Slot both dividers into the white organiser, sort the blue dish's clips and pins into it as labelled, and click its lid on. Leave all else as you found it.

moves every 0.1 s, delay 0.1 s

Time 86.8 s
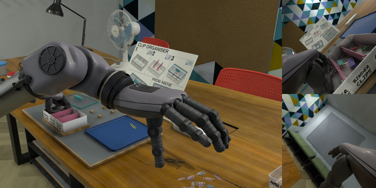C522 R522569350545583466578445469096t515488623i526605624m505606625r484606622l460602603e403568361 L415642541515597522417524450003t515467609i522444610m505456564r488458556l473461552e322554518

L501483500t500503500m500500506l500501505
L507477499499501500500i500498500m500500504r500501505l500500504
L516475497t500499500m500499503l500500503
L532485493499501501500m500500502
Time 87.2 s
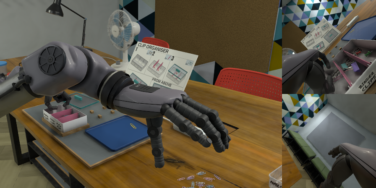C522 R522569350545583466578445469096t515488623i526605624m505606625r484606622l460602603e403568361 L416635541515597521416524450010t515471609i522436610m505457572r489460564l473462558e321550522

L545496490497502502500
L551502488496503503500m500500501
L549504489497503503500
L549506490497503503500
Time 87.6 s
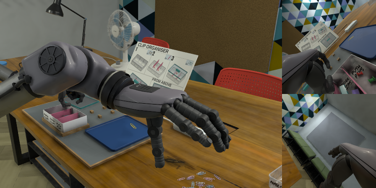C522 R522569349545582466577445469096t515488623i526605624m505606625r484606622l460602603e403568361 L433632537513598516414519452009t515471609i522436610m505457574r489460566l473462559e330559518

L548506490496503504500
L550506490496503504500
L549507490496504504500
L549507489496504504500
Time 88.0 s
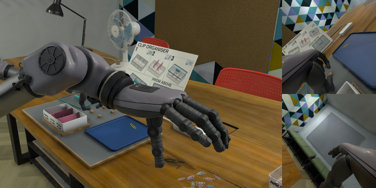C522 R522569350545582466577445469096t515488623i526605624m505606625r484606622l460602603e403568361 L452634533509599510412512455010t515471609i522436610m505456574r489460566l473462559e350571509

L549507490496503503500
L546506491497502503500
L542506491497502503500
L538504492498502502500
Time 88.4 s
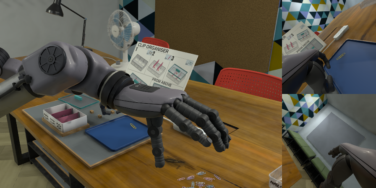C522 R522569350545582466577445469096t515488623i526605624m505606625r484606622l460602603e403568361 L476638528503600503409504459010t515471609i522436610m505456574r489460566l473462559e374575501

L533503493498502501500
L525503495
L519502496
L510501498500500500500
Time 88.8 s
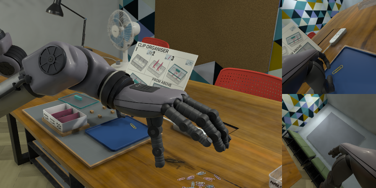C522 R522569350545582466577445469096t515488623i526605624m505606625r484606622l460602603e403568361 L491640524500600500408500461010t515471609i522436610m505456574r489460566l473462559e391573496

L503500499
hold
hold
L501507497
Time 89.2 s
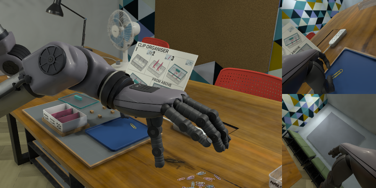C522 R522569350545583466578445469096t515488623i526605624m505606625r484606622l460602603e403568361 L493640524500600500408500461010t515471609i522436610m505456574r489460566l473462559e394572495

L502514495500499500500
L501516496
L500516498500499500500
L500513500
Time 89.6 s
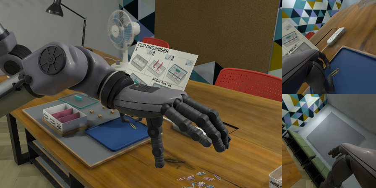C522 R522569349545582466577445469096t515488623i526605624m505606625r484606622l460602603e403568361 L494645522500600500408500461010t515471609i522436610m505456574r489460566l473462559e397571493

L500509500
L500504499
hold
L500501500
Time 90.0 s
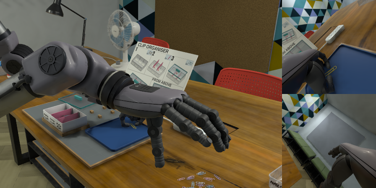C522 R522569350545582466578445469096t515488623i526605624m505606625r484606622l460602603e403568361 L494649522500600500408500460009t515470608i522436610m505456574r489460566l473462559e399571492

hold
Lt501501500
Lt501499500i500502500
Lt500496500i499505500
hold
Lt500496500i500505500
Li500505500
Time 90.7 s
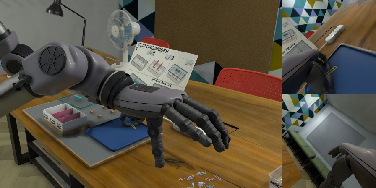C522 R522569350545583466578445469096t515488623i526605624m505606625r484606622l460602603e403568361 L494649522500600500408500460004t515467608i522441609m505456574r489460566l473462559e399571492

Lt500498500i499505500
Lt500497500i500505500
Lt500497500i500505500
Lt500500499i500501499
